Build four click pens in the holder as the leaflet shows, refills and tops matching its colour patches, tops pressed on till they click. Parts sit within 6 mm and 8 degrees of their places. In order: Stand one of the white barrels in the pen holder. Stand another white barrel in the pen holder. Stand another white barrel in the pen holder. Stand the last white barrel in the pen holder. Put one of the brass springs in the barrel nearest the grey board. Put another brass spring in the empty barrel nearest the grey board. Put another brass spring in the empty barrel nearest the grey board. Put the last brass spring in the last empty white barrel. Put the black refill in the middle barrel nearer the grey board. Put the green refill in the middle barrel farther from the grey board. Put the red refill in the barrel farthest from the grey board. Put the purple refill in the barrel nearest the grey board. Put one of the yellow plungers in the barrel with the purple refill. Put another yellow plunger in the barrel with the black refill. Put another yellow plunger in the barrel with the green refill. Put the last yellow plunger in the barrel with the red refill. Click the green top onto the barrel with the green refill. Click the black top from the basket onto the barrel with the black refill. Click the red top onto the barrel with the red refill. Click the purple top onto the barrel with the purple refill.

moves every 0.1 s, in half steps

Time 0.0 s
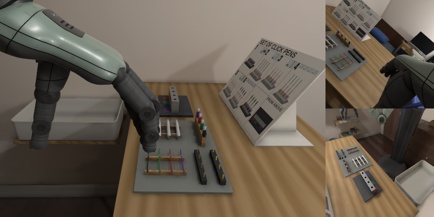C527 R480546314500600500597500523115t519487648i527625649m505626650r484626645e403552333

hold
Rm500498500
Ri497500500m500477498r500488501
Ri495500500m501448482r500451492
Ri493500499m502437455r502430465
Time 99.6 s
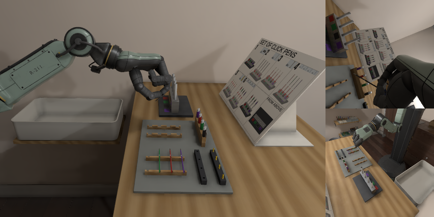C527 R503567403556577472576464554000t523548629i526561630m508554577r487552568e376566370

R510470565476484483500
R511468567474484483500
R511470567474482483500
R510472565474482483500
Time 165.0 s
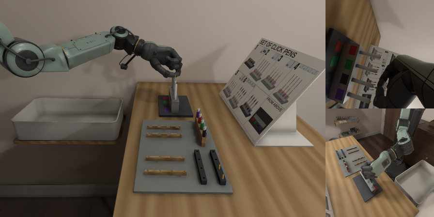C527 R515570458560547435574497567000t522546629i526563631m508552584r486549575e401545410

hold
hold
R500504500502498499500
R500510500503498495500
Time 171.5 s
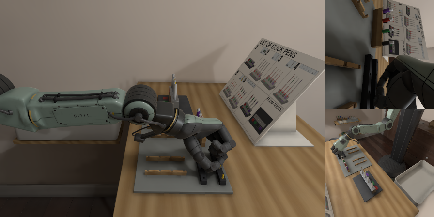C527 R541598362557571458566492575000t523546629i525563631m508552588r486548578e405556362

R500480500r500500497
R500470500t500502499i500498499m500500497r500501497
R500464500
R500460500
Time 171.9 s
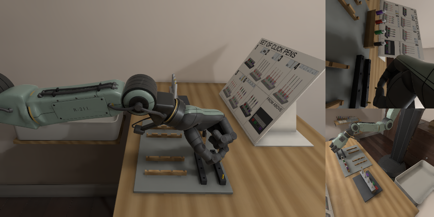C527 R541591362557570458566492575000t523546628i525563631m508552584r486549574e405556362

R500462500
R500476500
hold
hold
hold
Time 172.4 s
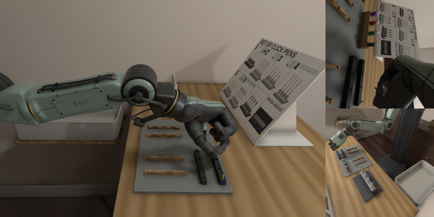C527 R541586362557571458566492575000t522546628i525563631m508552584r486549574e406555362

R492492529499500498500
R483482562
R477476585497500497500
R475472595495500497500
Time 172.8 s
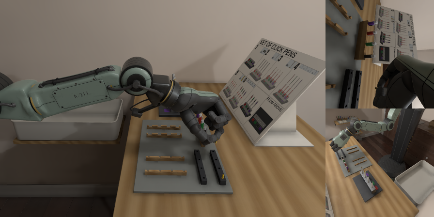C527 R538583374558569457566492575000t522546628i525563631m508552584r486549574e403557366

R474472597496498499500
R476472597496498499500
R476472597497500497500
R474472597497500497500
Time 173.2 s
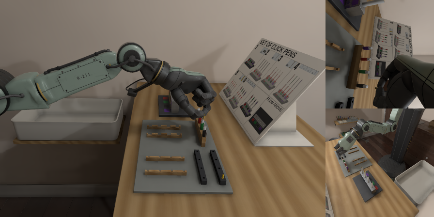C527 R533577395560567455565493575000t522546628i525563631m508552584r486549574e401557374

R474472597497500497500
R476470597497498497500
R474472597497498497500
R474472597497500497500
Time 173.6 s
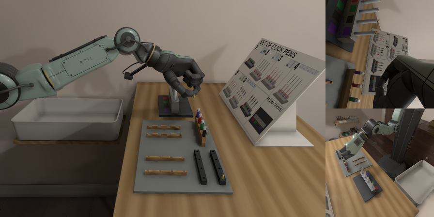C527 R527570416561564454565493576000t522546628i525563631m508552584r486549574e400556383

R474472597497500497500
R474472599496498499500
R474478599494498498500
R476478599497500497500
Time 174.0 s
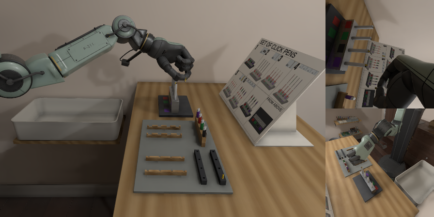C527 R522564438563561452564495577000t522546628i525563631m508552584r486549574e401552393

R474484599497500497500
R474490599497498497500
R475506593497498497500
R478522583497500497500
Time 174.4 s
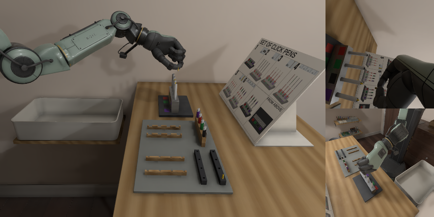C527 R516563459564558450564495577000t522546628i525563631m508552584r486549574e402547405

R485536558
R491538533500498500500
R496524514
hold
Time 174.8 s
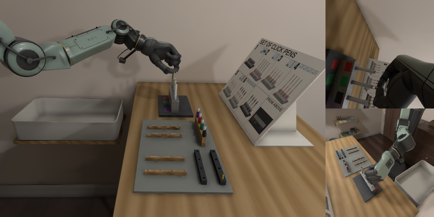C527 R514570468564557449564496577000t522546628i525563631m508552584r486549574e402545410

hold
hold
R501508498
R502512499498500499500
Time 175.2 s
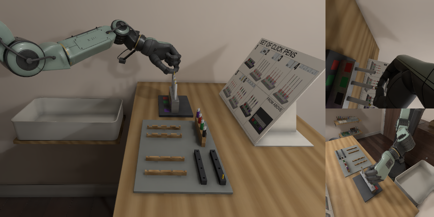C527 R514570468565557450564496577000t522546628i525563631m508552584r486549574e401545410

R502514499
R500512500
hold
R500502500
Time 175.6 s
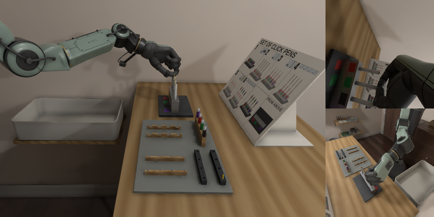C527 R514573468565557449564496577000t522546628i525563631m508552584r486549574e401545410

hold
hold
hold
Rt500501500i500499499
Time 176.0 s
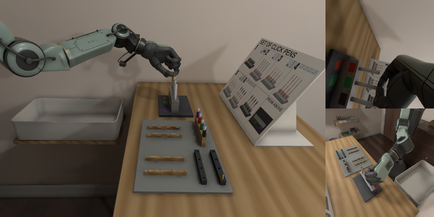C527 R514573468565557449564496577000t522546628i525563631m508552584r486549574e401545410

Rt500501500i500499500
Rt500499500i500501500
hold
Rt500498500i500502500
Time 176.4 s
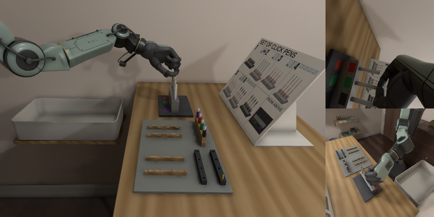C527 R514573468565557449564496577000t522545629i525564631m508552584r486549574e401545410

Rt500498500i500502500
Rt500495500i499507500
Rt500495500i498510500m500500503r500499503
Rr500499504
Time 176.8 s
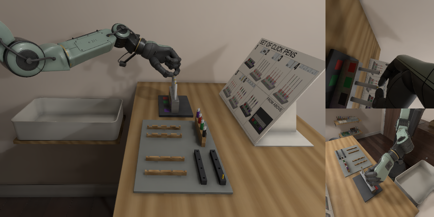C527 R514573468565557449564496577001t522541629i524571631m508552585r486549575e401545410

Rt500499500i500503500r500499504
R502488494i500499500m500500503
R504466486502500501500
R510456461r500500501
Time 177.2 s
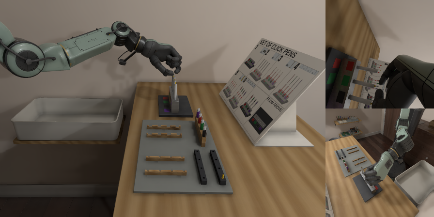C527 R515569467565557450564496577004t522540629i524573631m508552589r486548579e401545409

R517464428503502503500
R523480407503502503500
R525494399503500503500
R525506399503500503500
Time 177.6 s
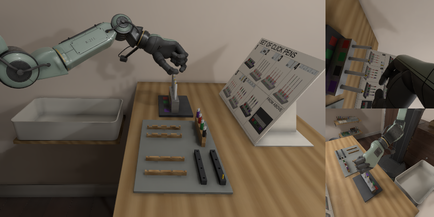C527 R519564448564560451564495577004t522540629i524573631m508552589r486548580e401550399

R525512399503502503500
R524516401
R524520401504502501500
R524522401503502503500
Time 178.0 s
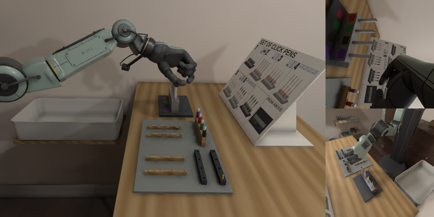C527 R524567429562562452564495576004t522540629i524573631m508552589r486548580e400555387

R524520401503500503500
R524522401503500503500
R524522403
R522522402503502503500
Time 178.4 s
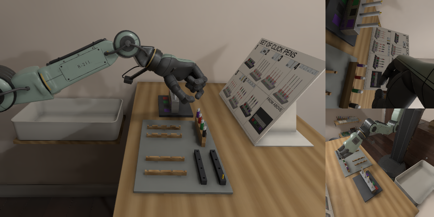C527 R529573405561565454565494576004t522540629i524573631m508552589r486548580e400557378

R524522403
R524522401504500501500
R522522400503500503500
R522522400503502503500
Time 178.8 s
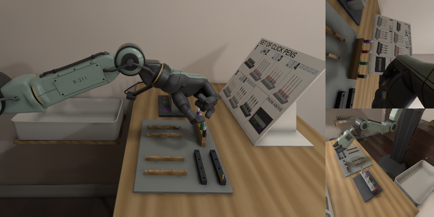C527 R534578383559567456565493576004t522540629i524573631m508552589r486548580e401558370

R524522401503502503500
R523522405503500503500
R522522409504500501500
R519526422
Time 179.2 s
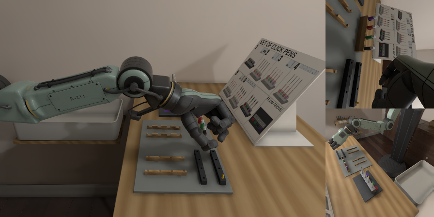C527 R539583362558570457565492575004t522540629i524573631m508552589r486548580e404556362

R513528443501502502500
R507522467
R503510488500500500500
hold
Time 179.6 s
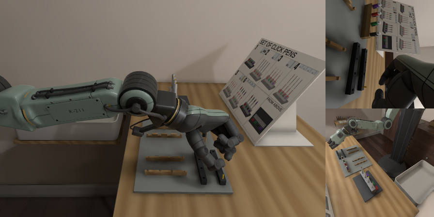C527 R541588354557571458566492575004t522540629i524573631m508552589r486548580e406555359

hold
hold
R500518500
R500534500
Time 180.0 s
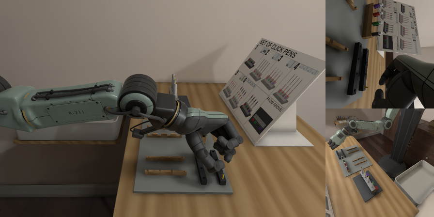C527 R541590354557571458566492575004t522540629i524573631m508552589r486548580e406555359

R498536499
R500528500
R500526500
R500522500
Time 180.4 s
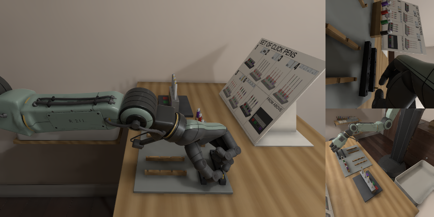C527 R541597354557570458566492575004t522540629i524573631m508552589r486548580e406555359

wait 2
R500500500
hold
Rt500501500i500498500
Rt500505500i501495500
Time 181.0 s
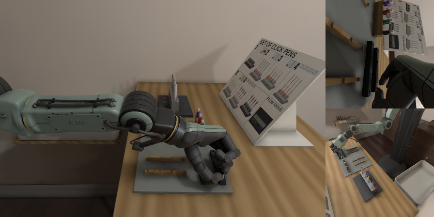C527 R541598354557570458566492575003t522540629i524572631m508552589r486548580e406555359

Ri501494500
Rt500504500i501494500
Rt500503500i501494500
Rt500503500
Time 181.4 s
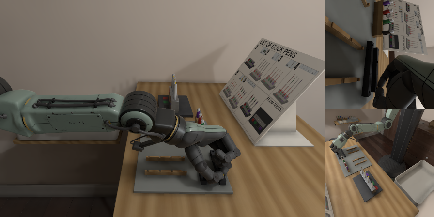C527 R541598354557570458566492575000t522545629i525565631m508552589r486548580e406555359

Rt500504500
Rt500504500
R499498502t500501499i500497498r500500499
R499490502m500500497r500501497
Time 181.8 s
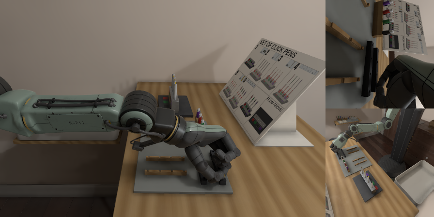C527 R541598354557570458566492575000t522547630i525564632m508552589r486548579e406555359

R500482500t500502498i500495497
R500472500i501496498m500500497r500501497
R500462500m500500497r500500498
R500460500
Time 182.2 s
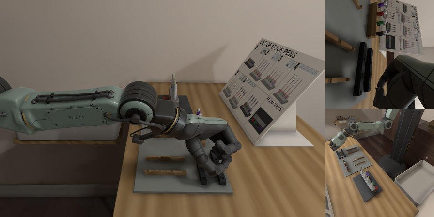C527 R541592354557570458566492575000t522546629i525563631m508552585r486549576e406555359

R501462498
R501476498
hold
hold
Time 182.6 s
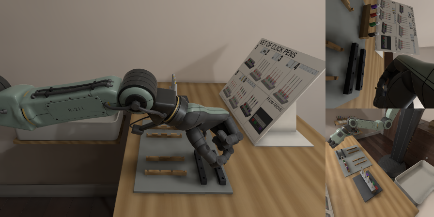C527 R541586354557570458566492575000t522546629i525563631m508552584r486549575e406555359

R493492535498498499500
R483484570
R478478591497498497500
R478474600497496497500
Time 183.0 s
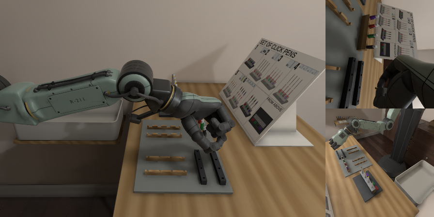C527 R539584363558570458565492576000t522546629i525563631m508552584r486549575e403557363

R476476603497496497500
R477474602497496497500
R477474602497496497500
R476474603497496497500
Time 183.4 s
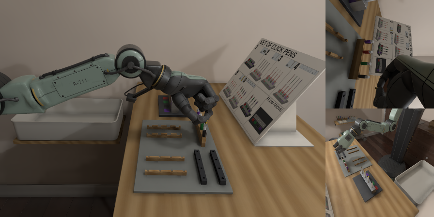C527 R534577389561567457562493578000t522546629i525563631m508552584r486549575e400558371

R475476603497496497500
R476476603497496497500
R477476602497496497500
R477474602497496497500
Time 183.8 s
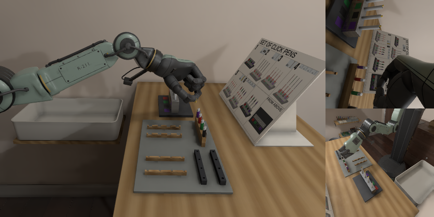C527 R528572412564564457560494580000t522546629i525563631m508552584r486549575e399557379

R476474603497496497500
R476474603499496498500i500497499r500500499
R475476603499496498500
R476476603497496497500
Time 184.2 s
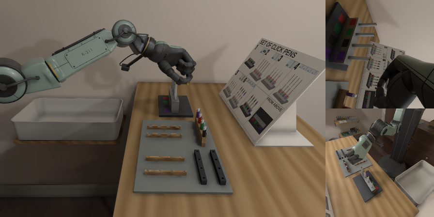C527 R523566434566561457558494581000t522546629i525563632m508552584r486549574e400554389

R476480603497494497500
R476482603497494497500
R475486603497496497500
R475494603497496497500
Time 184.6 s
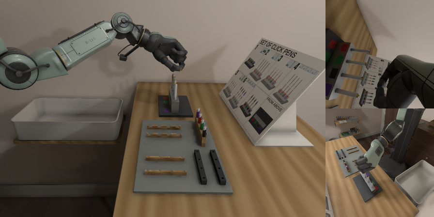C527 R518562457569559458555495583000t522546629i525563632m508552584r486549574e402549401

R476510599
R480524590499496498500
R485534562499496498500
R491538535
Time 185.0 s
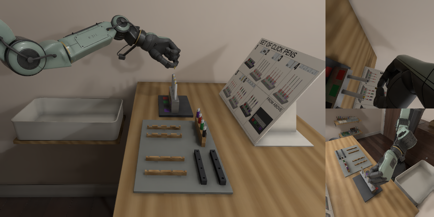C527 R514566476571556458553496584000t522546629i525563632m508552584r486549574e402544411

R496526514
hold
hold
R501500498500498500500
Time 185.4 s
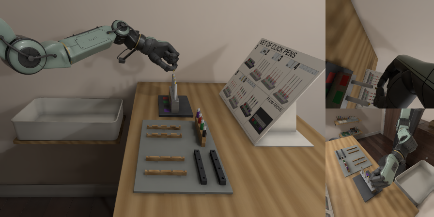C527 R514570478571556458553496585000t522546629i525563632m508552584r486549574e402544411

hold
hold
R500506500501500502500
R500510500503500505500
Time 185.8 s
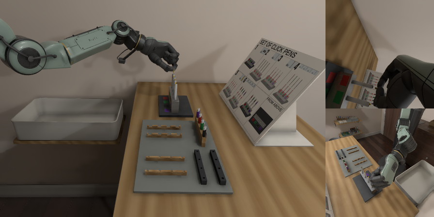C527 R514570478571557459552496585000t522546629i525563632m508552584r486549574e402544411

R502512501503500505500
R499510502
R499506502
hold
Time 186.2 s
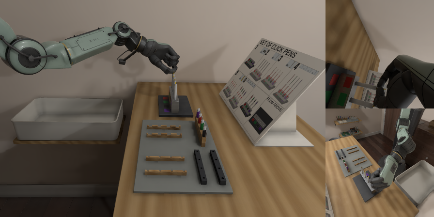C527 R514573478570559460552496585000t522546629i525563632m508552584r486549574e402543411

hold
Rt501502499i501498499
Rt500501500i500499500
Rt500499500i500501500
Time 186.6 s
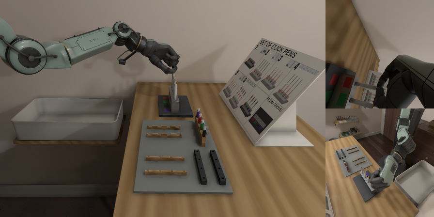C527 R514572478570559460552496585000t522546629i525563632m508552584r486549574e402543411

hold
Rt500497500i499505500m500500502r500500502
Rt500497500i499505500
Rt500495500i499506500
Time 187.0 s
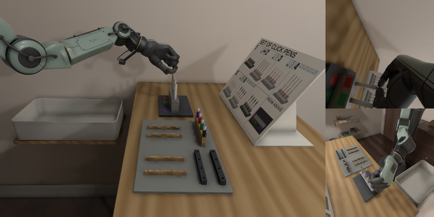C527 R514573478570559460552496585000t522543629i524567632m508552585r486549576e402543411

Rt500495499i499506499m500500502r500500502
Rm499500503r500499503
Rt501500500
R501496498m500500502
